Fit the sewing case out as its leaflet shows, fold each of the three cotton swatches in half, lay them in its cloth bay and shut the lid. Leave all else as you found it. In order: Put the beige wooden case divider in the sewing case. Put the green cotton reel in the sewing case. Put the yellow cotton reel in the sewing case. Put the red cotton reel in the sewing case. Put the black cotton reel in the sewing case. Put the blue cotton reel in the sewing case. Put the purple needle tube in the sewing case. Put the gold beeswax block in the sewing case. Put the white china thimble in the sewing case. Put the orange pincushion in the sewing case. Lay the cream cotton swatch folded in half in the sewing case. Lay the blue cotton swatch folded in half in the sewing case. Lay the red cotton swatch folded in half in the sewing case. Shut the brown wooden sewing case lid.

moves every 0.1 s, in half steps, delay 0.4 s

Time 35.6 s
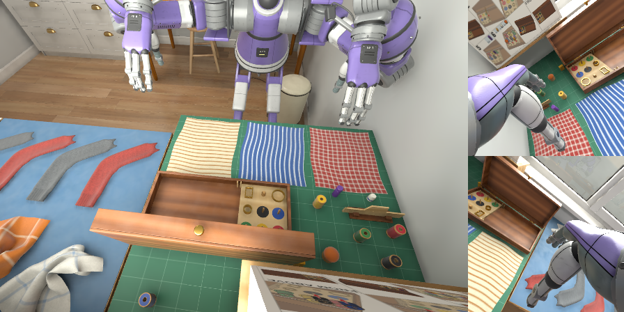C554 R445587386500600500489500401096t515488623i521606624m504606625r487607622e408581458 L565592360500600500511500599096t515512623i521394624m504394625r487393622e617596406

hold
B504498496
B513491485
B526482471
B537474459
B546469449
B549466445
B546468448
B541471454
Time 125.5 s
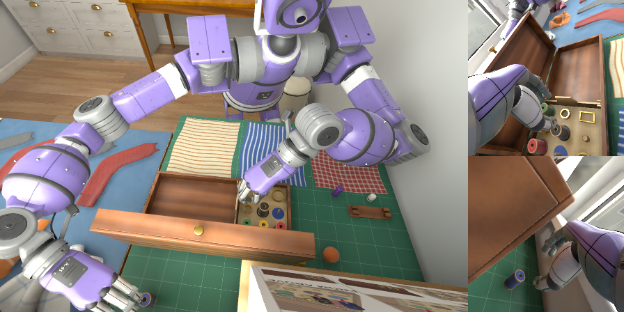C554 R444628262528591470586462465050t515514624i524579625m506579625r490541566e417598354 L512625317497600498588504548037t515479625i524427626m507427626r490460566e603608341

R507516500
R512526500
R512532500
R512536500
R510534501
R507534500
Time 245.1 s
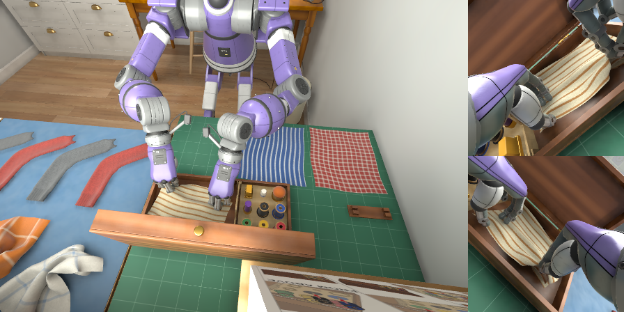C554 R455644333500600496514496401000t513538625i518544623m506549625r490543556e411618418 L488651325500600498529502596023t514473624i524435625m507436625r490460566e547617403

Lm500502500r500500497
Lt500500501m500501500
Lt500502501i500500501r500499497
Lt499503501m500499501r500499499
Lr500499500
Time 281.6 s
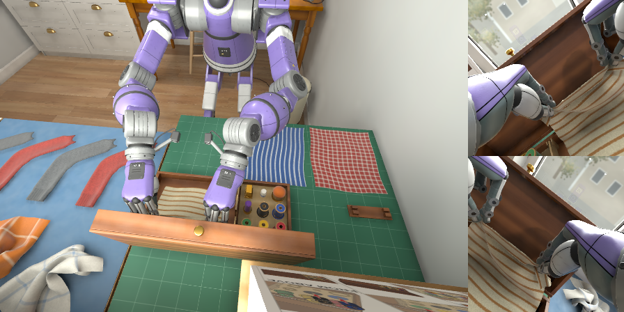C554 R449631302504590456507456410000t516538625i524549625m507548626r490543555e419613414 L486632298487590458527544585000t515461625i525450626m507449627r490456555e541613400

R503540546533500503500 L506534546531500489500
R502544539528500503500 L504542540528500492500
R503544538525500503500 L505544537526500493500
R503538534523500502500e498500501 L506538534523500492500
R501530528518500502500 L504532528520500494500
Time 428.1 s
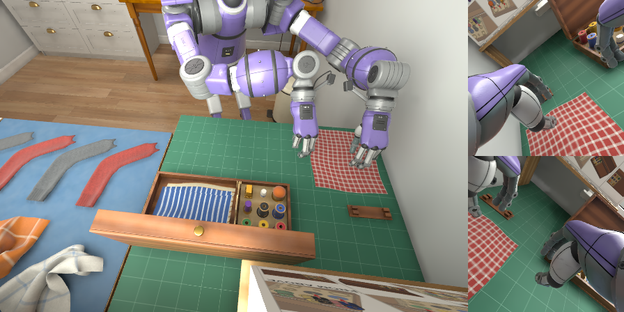C554 R556629359500600495507495400034t515522624i523572626m506572625r490540566e482596393 L593629351499600495512505599034t515478624i524429625m506429625r490460566e602607449

hold
hold
hold
hold
R501514502 L501516502
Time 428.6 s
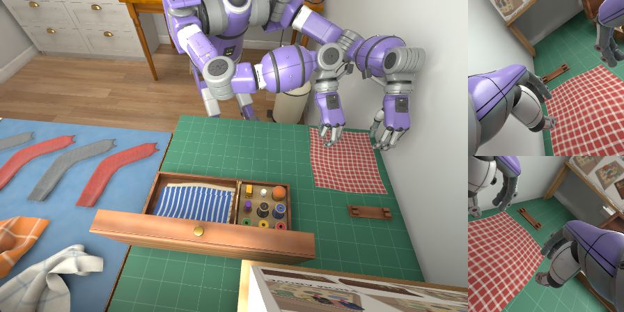C554 R569629366501600495517495402034t515522624i523572626m506572625r490540566e490596393 L607629362499600495503505600034t515478624i524429625m506429625r490460566e605608458

R503532505503500501500 L503532501502500499500
R506552506 L507552503504500500500
R508560505503500501500 L508562502
R508568505503500501500 L508568502504500500500
R508564505504500500500 L506564501
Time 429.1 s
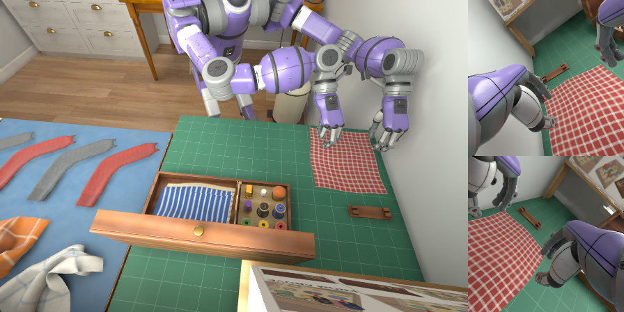C554 R569633366501600496517496401034t515522624i523572626m506572625r490540566e490598393 L607632362500600495503505600034t515478624i524429625m506429625r490460566e605609458

R504550502 L503552501
R502534499e499510503 L503536501502498499500
R500526500 L503526501
R500520500 L502520499500500500500
R500518500 L500516500
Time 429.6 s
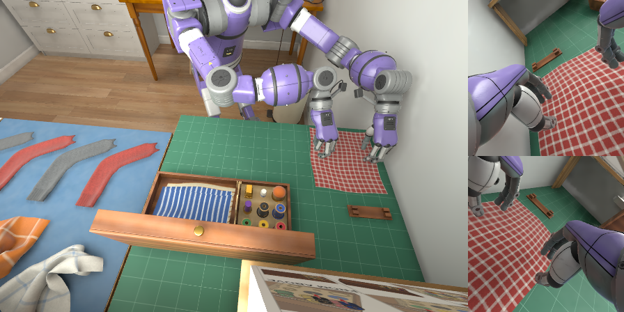C554 R571648368500600499517499401034t515522624i523572626m506572625r490540566e491606395 L608648362500600498503502600034t515478624i524429625m506429625r490460566e604615459

R500512500 L500510500
L500506500
R500504500501500502500
hold
hold
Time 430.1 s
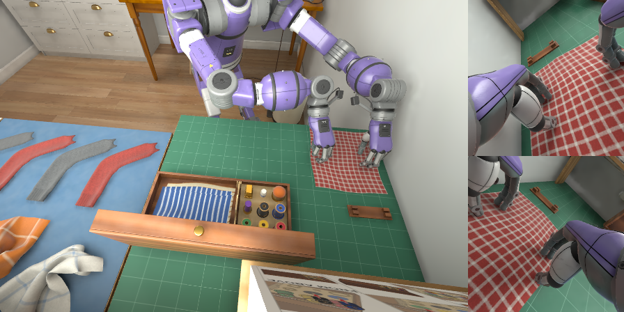C554 R571653368501600499517499401034t514522624i523572626m506572625r490540566e491608396 L609653362500600499502501600034t515478624i524429625m506429625r490460566e603617459

R501502494t500503501i500496500m500497500 L500504496t501497500i500503500m500502500
R502502489t500505501i500494500m500495500 L500504488t500495500i500505500m500505500
R501504487t500506500i500494500m500495500 L500504488i500505500
R500504488t501503499i500493500m500495500 L500504488t500499500i500506500m500505500
R501504490i500493500m500495500 L501504490i500506500m500505500
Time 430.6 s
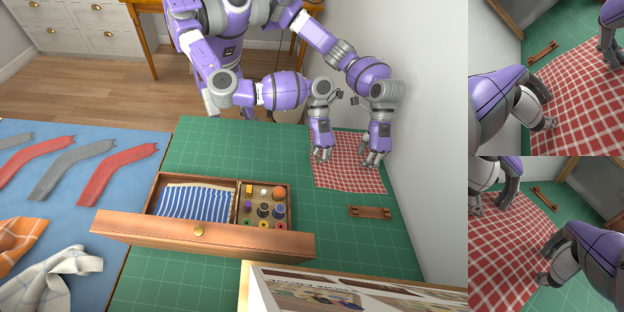C554 R571653367500600499517499401034t515522624i523571626m506571625r490540566e491608396 L609653362500600499502501600034t515478624i524430625m506429625r490460566e603617459

R502504489i500493500m500495500 L501504490i500506500m500505500
R502504492i500493500m500495500 L499504491i500506500m500505500
R502504492t500502500i500493500m500495500 L499504491i500506500m500505500
R502504492i500493499m500495500 L500504493i499506500m500505500
Ri500493499m500494500 L500504493i499506500m500505500
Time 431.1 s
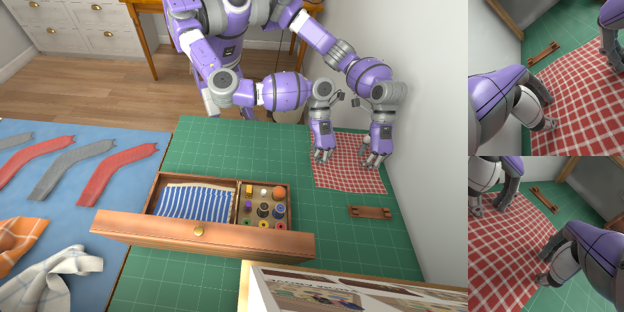C554 R572653365500600499517499401025t515521625i523560626m506563625r490540566e492608396 L609653360500600499502501600028t515481625i524439626m506437625r490460566e601616457

R501504497i500493499m500494500 Li500507500m500505500
Rm500494500 Li500507499m500505500
Rm500494500 Li500506498m500505500
Rm500494499 Lm500505500
Rt501508499i500499500m500497499 Lm500505500
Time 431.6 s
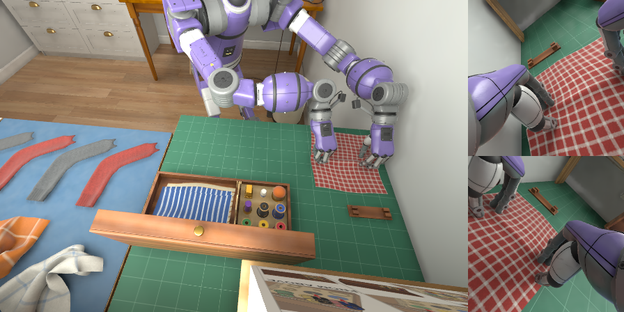C554 R572653364500600499517499401017t515521625i524550626m506555626r490540566e492607396 L608653358500600499503501600018t515479625i524447626m506444625r490460566e600615455

Rt501513498i499497499m499495497r500500498 Lt500494500i500498501m500501500
Rt501518496i498495498m499493496r500500497 Lt501488498i499501500m500502498r500500498
Rt501516496i498495498m499492496 Lt501482496i498505498m499505496r500500497
Rr500500497 Lt501481496i498508497m499507497
Rr500500497 Lt501488497r500500497
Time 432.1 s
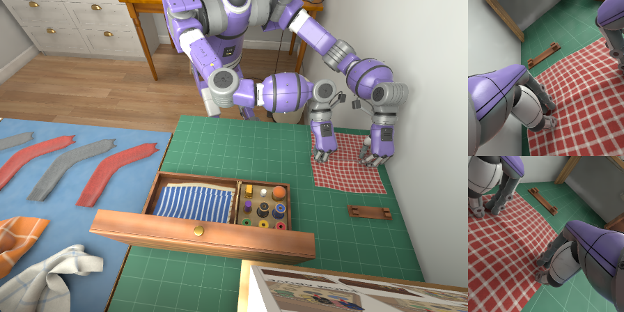C554 R572653363500600499517499401005t516527624i523545624m507550625r490540566e492607396 L608653358500600499502501600011t515478625i524453624m506451626r490460566e600615455

Rt501509498 Lr500500497
Rr500500497 Lt501492498m500504499
Rm500497499 Lr500500497
Rt501509497r500501497 Lt501491497
Rt501509497m499496499 Lt501490497r500499497
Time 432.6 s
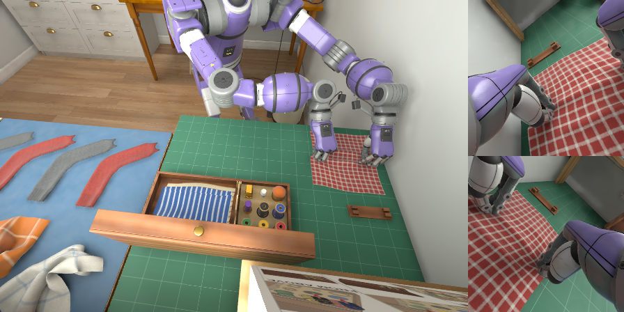C554 R572653364500600499517499401000t515536623i522543623m506544622r490540561e492608396 L609653358500600499502501600000t515464622i523456624m505456623r490460562e600616455

Rr500501498
Rt501510497i499496498r500501498 Li498504498r500499498
R500500500t501512496i499495498m499495497 L500496500t501488496i497505498m499504497r500499498
Rr499501499 L500488500503500501500
R500498500 L501482502r500499499
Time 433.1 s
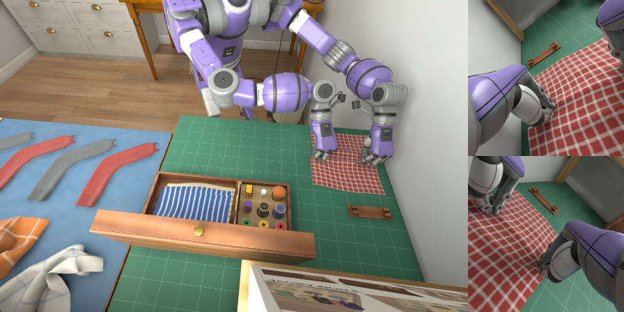C554 R572653364500600499517499401000t515536623i522544623m506543623r490541557e492608396 L609653358500600499502501600000t515464623i523456624m506457624r490459558e600616455

R500496500r500501500 L499482503i498507497m500504498r500499499
L500488504
L501494502m501504498
Li499504498m502499498
Li499503498
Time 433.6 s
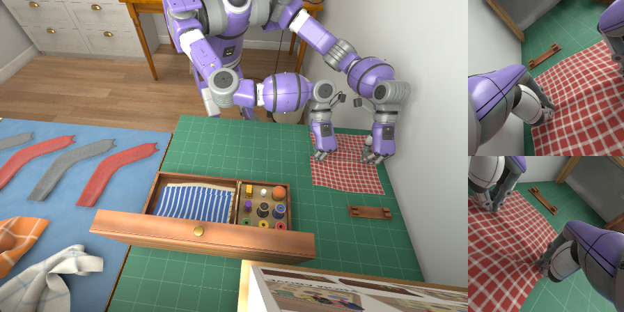C554 R572653364500600499517499401000t515538623i523544623m504543623r489543556e492607396 L608651359500600500502500600000t515463623i522455624m504457623r490457556e601614455

Lm500501498
R500498500 L499500503t501493497i501496501m500498500r500500502
R501494497 L499498506t500505500i502486502m501486502r500501505
R501490497 L500498507t500515501i504476502m501476503r500502508
R501488497 L500500507t499518502i501478501m501476502r500501507
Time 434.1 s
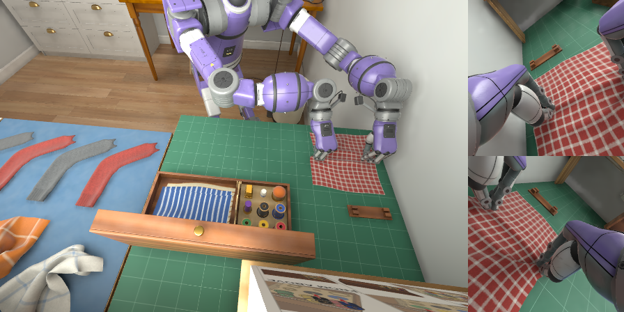C554 R572653364500600499517499401000t514538623i523544623m504543623r490543556e492607396 L609650359500600500502500600000t515462623i522455624m506455622r490457555e601614455

R499488498 Li500485500m499484501r500501505
R499488498 Lt500506501i499492499m499493500r500501503
R499490498 Li499496499r500501502
L501502502
R500496500
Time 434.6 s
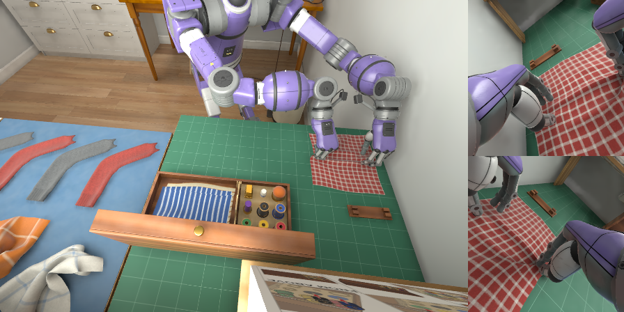C554 R572650363500600499517499401000t514538623i523544623m504543623r490543556e492606396 L609650360500600500502500600032t514478624i525431626m507429625r490459564e602615457

L500504500
L500506500
L498510501
L500512500
L500512500
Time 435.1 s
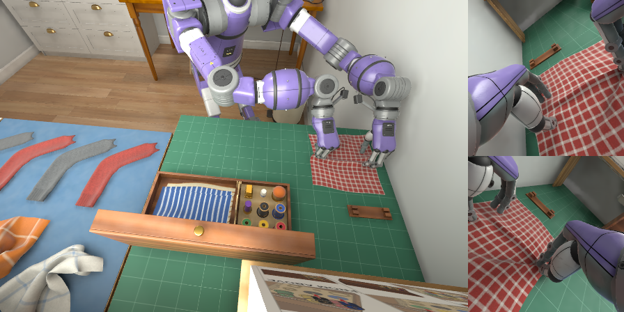C554 R572649363500600499517499401000t514538622i523544623m504543623r490543556e492605396 L609650360500600500502500600038t515480624i524427625m506427625r490460566e602615457

L500510500
L500508500
hold
L500502500
hold
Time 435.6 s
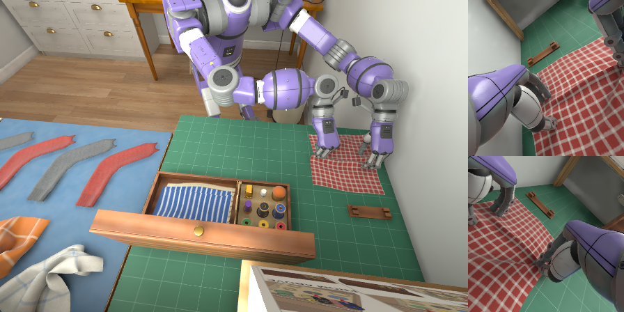C554 R572649363500600499517499401000t514538622i523544623m504543623r490543556e492605396 L609653361500600500502500600038t515480624i524427625m506427625r490460566e602616457

hold
L500502496t500495500i500503500m500503500
L499504491t500490500i500508500m500509500
L499504491t501495499i500501500m500501500
L499504491t501483496i499505499m500505498r500500498
R502502499 L501504490t503474492i499510497m500509496r500500497
L499502491t502474492i499511497m500512496
Lt502485495i499508498m500508498r500500497
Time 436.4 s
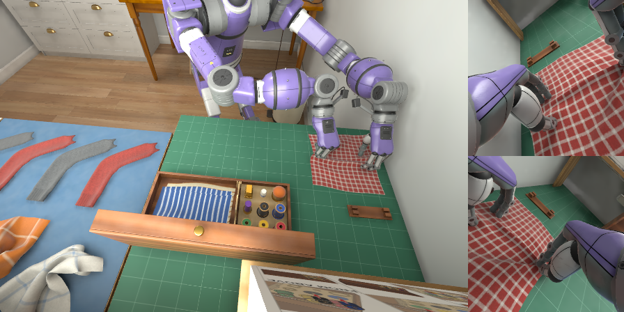C554 R572649363500600499517499401000t514538622i523544623m504543623r490543556e492605396 L609653360500600500502500600031t514478625i524432625m506432625r490460566e601616456

Lt501493498i499505499m500505499r500500497
Lt501494498i499506499m500504499
L502502499t501493498i499507499m500505499r500500497
hold
L500502500t500496499i500505499m500503500r500499497
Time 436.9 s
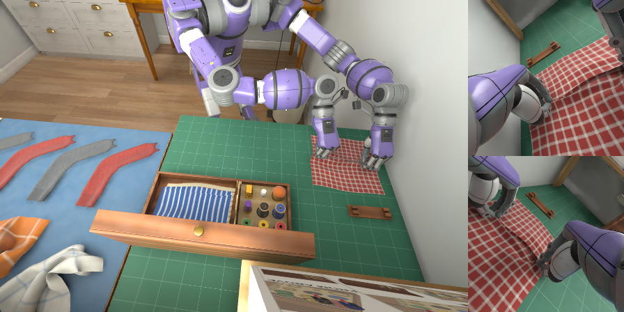C554 R572649363500600499517499401000t514538622i523544623m504543623r490543556e492605396 L608653358500600500502500600000t517454618i523440623m506442622r490460562e600615454

Lt499500501i500503500m500501501
Lt499502502i500502500r500499498
Lt500498500i500503499m500502500r500499499
Lt501493497i500505498m499505498r500499499
Lt501492497m499505499r500499499
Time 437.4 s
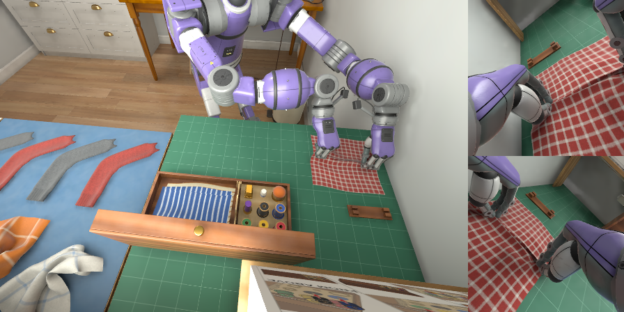C554 R572649363500600499517499401000t514538622i523544624m504543623r490543556e492605396 L608653358500600500502500600000t517454620i523442624m506443622r490459558e600615454

Lr500499499
Li499504499
Lt501493498i499505499
hold
Lm500503498
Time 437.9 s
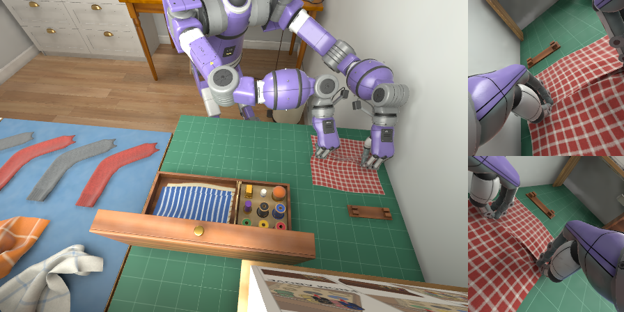C554 R572649363500600499517499401000t514538622i523544624m504543623r490543556e492605396 L609654358500600500502500600000t516453620i523444623m505447623r490458556e600615454

Lt501492496i499506498m500504498
hold
R499498498 L500496500t501492497
R498494497 L500490500
R498490497 L501482502
R498488497499500498500 L499476503497500499500
R498486497497500499500 L499474503t501492496m500504499
R499486498 L499474503496500500500t499504503i500501501m501500502r500503511
R499486498 L501474502m501500502
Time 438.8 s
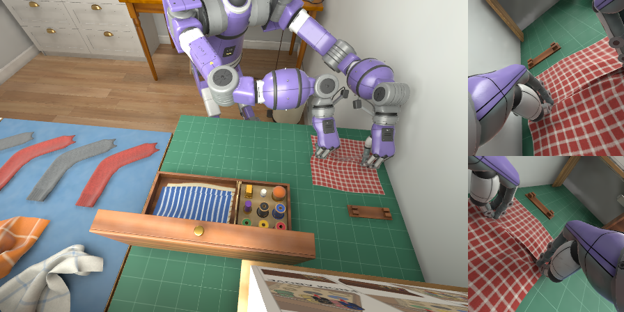C554 R572648362500600499517499401000t514538622i523544624m504543623r490543556e492605395 L608652358500600500503500600000t516453621i523445624m505448623r490457556e600615454

R499488498497500499500 L501476502i500503501m501502502
R499490498 L500482500498502501500i500505500
R500494500 L498488501t499498499i500502499m500501499r500500499
Lt500495499i499503499m499502499r500500497
hold
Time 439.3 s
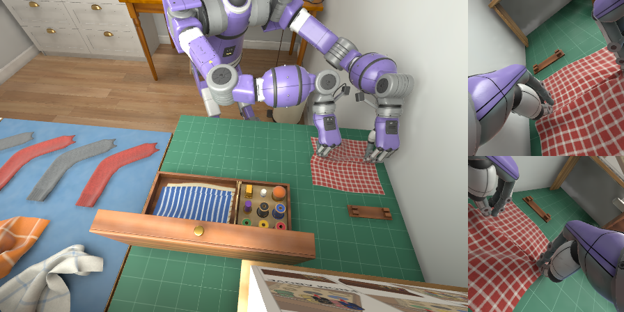C554 R571644362500600497517497401000t514538622i523544623m504543623r490543556e491604395 L609645359500600497502503600000t516456624i524445626m506448625r490460566e602613456

L500500500m500502499r500500497
L500502500t499499499i500501499m500500499
L500506500502500499500t499507500i500494500m501493500r500500501
L499510503t499516500i501486501m500487500r500500503
L499512503503500501500t499519500i500486500m500484500r500500504
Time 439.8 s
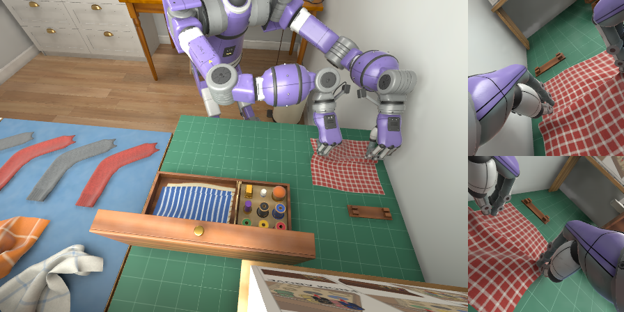C554 R571643362501600497517497401000t514538622i523544624m504543623r490543556e491603395 L608643359499600497503503600000t516456624i524446626m506448626r490460563e602613456

L501512502t500514500
L500512500503500501500
L500512500503498498500
L500512500504498500500
L500512500
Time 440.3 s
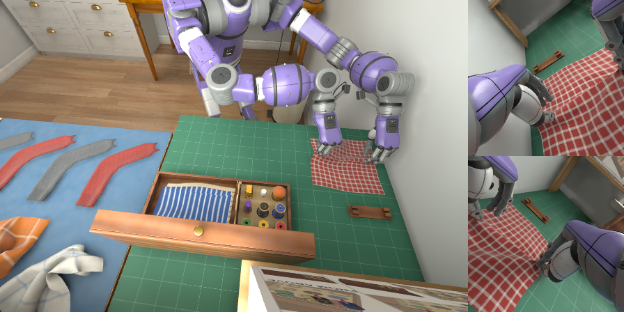C554 R571643362501600497517497401000t514538622i523544623m504543623r490543556e491603395 L608646359499600498503502600025t515473624i524432626m506433625r490460566e602613456

L500512500
L500514500
L500516500
L500516500
L500516500
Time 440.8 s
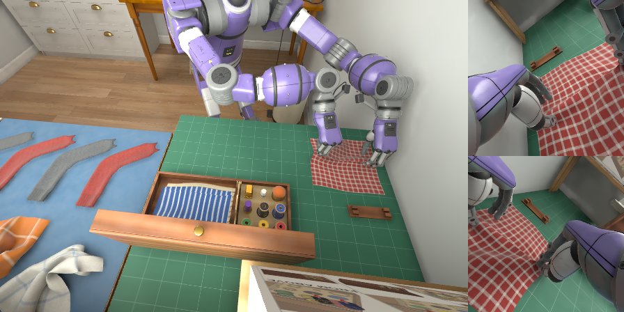C554 R571643362501600497517497401000t514538622i523544624m504543623r490543556e491603395 L608649359500600501502499600029t515475624i524431626m506431625r490460566e601614455

L500512500
L500510500
hold
hold
L500502504t500497500i500503500m500502500
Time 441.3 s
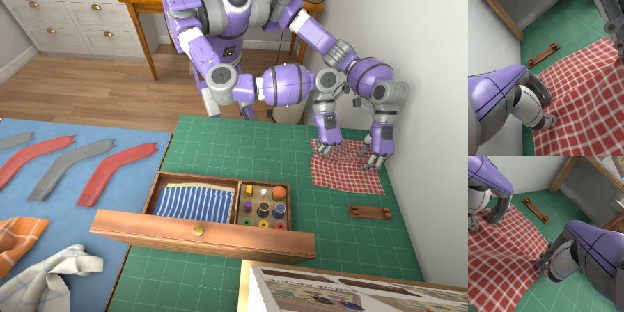C554 R571643362501600497517497401000t514538622i523544624m504543623r490543556e491603395 L608653359500600501502499600029t515475624i524431626m506431625r490460566e600616455

L501502509t500495500i500505500m500505500
L500502512
L501504509502500499500t500496500i500507499m500505500
L500504507t500496500i500507499m500505500
L500504507m500505500
L500502507t500497500i499506500m500505500
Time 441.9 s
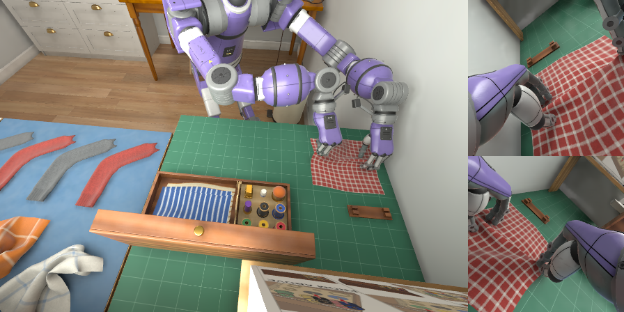C554 R571643362501600497517497401000t514538622i523544624m504543623r490543556e491603395 L608653360500600500502500600024t515472624i524432626m506434625r490460566e601616457

L502502506t500496500i499506500m500505500
L502504506i499506500m500505500
L500504504t500496500i500507499m500505500
Lt500496500i500503499m500505500
Lt499496500m500505500
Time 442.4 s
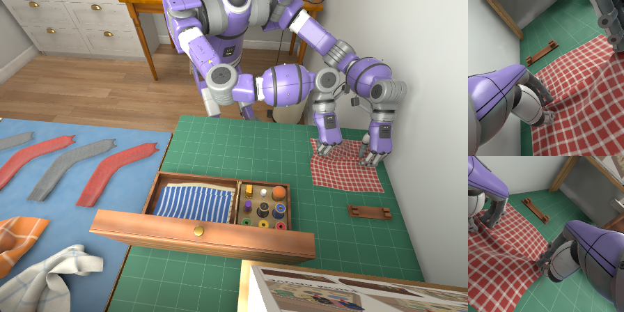C554 R571643362501600497517497401000t514538622i523544624m504543623r490543556e491603395 L608653362500600501502499600012t515467624i524439626m506441625r490460566e602617458

Lt499496500m500505500
Lt500495500m500506500
Lt500495500m500501499
Lt500493500
Lt500492499
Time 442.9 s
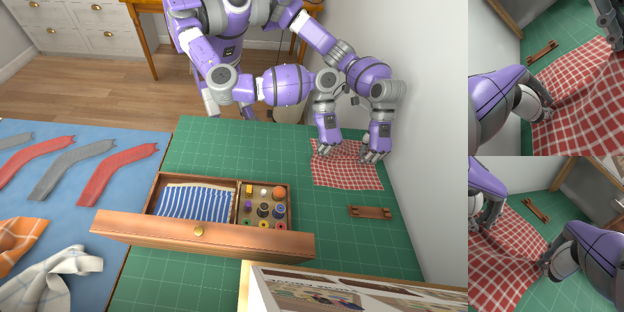C554 R571643362501600497517497401000t514538622i523544624m504543623r490543556e491603395 L608653362500600501502499600002t515462625i524442626m506448626r490460566e602617459

Lt500495499i499501500m500503499
L500504500t500490497i499506499m499509498r500500499
Lt501485495i498509498m499511496r500500497
Lt501482494i498509497m499512495
Lr500500497
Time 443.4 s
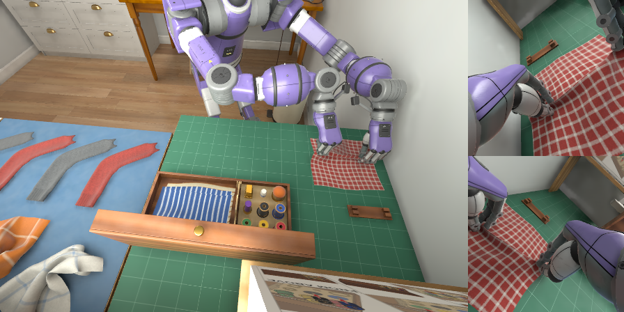C554 R571643362501600497517496401000t514538622i523544624m504543623r490543556e491603395 L608653363500600501502499600000t515459626i524441626m507447626r490460566e602617459

Rt502511496 Lt501479492i499508496r500500497
R500496500 L498498501t502475491i498511496m497514493r500500497
R498492501t502512496 L497492499r500500497
R499488503 L499480498498500501500r500500497
R498484501497502499500 L499472498496502500500t501474490i498511496
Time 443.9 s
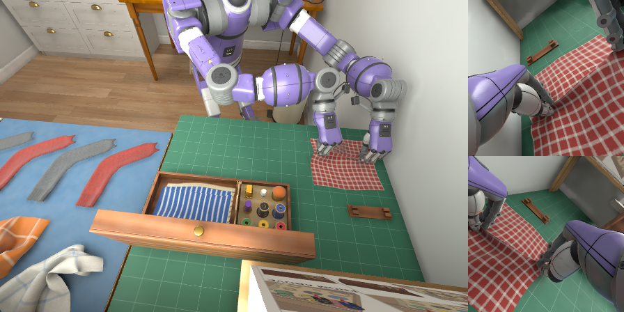C554 R571643362501600497517497401000t514538622i523544624m504543623r490543556e491603395 L609653362500600501502499600000t516459626i524444625m508448627r490460562e602617458

R498482501 L501470497r500499497
R498482501i497494497 L501470497496500500500
R498484501 L499470498496500500500i497511496
R498484501 L499472498496500500500r500499499
R498484501 L501472497r500498499
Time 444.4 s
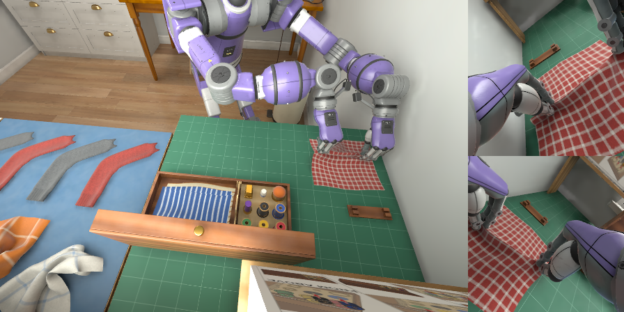C554 R571640362501600495516495401000t515539622i524544624m503543623r490543556e491602394 L608648362500600499503501600000t516459626i524445626m509449627r490460558e603615458

R500486500 L501476497497500499500
R500488500 L501482497
R500492500498500501500 L501486497
R500496500
hold
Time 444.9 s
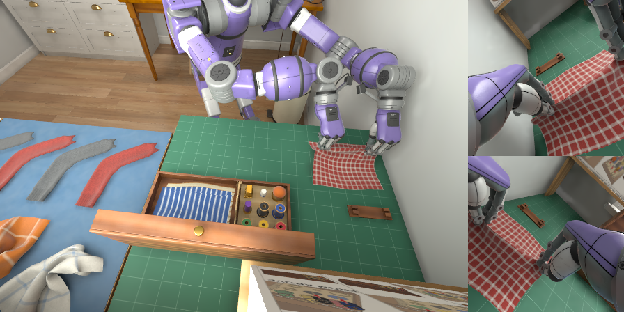C554 R571636362501600495516495401000t515539622i523545624m503543623r490543556e491600394 L608641361500600496503504600000t516460626i524446626m509449627r490457556e604613458

hold
hold
R500488500 L500488500498500501500
R499476498 L499476498
R496462498499498498500 L498460497497500499500
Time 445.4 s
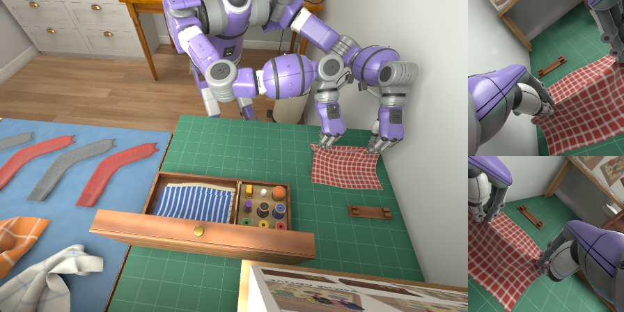C554 R571635362500600495516495401000t515539622i523545624m503543623r490543556e491600394 L608639361500600495503505600000t516460626i524446626m509449627r490457556e604613458

R495456496497498499500 L495454496
R493450490497498499500 L491446494497498499500
R491452489e493468493 L490448495
R487454487500496500500 L488450493500496500500
R483454485500494500500 L484452494
R475460480500492500500 L477456494500494500500e497476488
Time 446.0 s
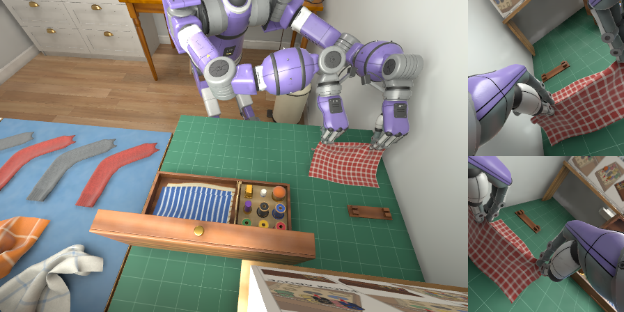C554 R570626362501600493517493402000t515539622i523545624m503543623r490543556e491595393 L608630360500600494503506600000t516460626i524446626m509449627r490457556e604609456

R470466479500490500500 L471458495500492500500e497476488
R465468480501488502500 L463462495503492501500
R464472478503488501500 L459466496503492501500
R460476476503488501500 L457470497502490499500
R460478476502486499500 L456472498500488500500
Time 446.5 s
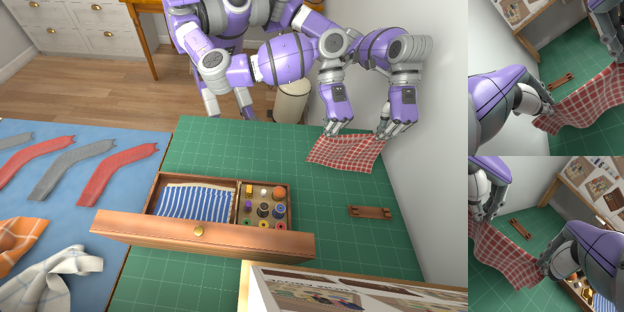C554 R565615357501600493522493403000t515539622i523545624m503543623r490543556e485589390 L603618359500600493498507600000t516460626i524446626m509449627r490457556e603602453

R459478477502486499500 L453476497501490502500
R459482477503486501500 L451478498503490501500
R457484478504486502500 L450482499503488501500
R457486478504486502500 L450484499503488501500
R456486481503486501500 L451486501504488500500
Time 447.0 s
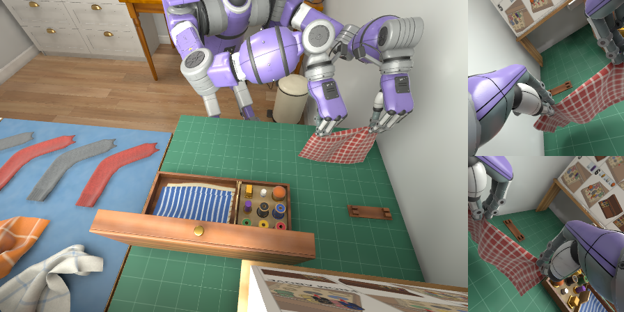C554 R556608351502600495533494406000t515539622i523545624m503543623r490543556e475588386 L592609358500600494489506599000t516460626i524446626m509449627r490457556e600599448

R456488481503486501500e458494494 L451486501504488500500
R459490481504488502500e462492496 L453492502504488502500
R462494482504490502500 L458494501504490502500
R470496486503492501500 L468498502503492501500
R477498491501494502500 L475498502502494499500
